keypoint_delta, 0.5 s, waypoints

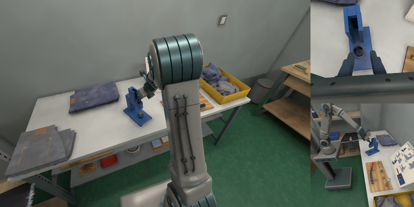R -80 528 623, -38 82 42, 74 0 67, 34. Base. Head -18 43. Camera 746, 0 69 73, 100 0 0

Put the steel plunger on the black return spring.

R623493558529498546558497515 B500500500
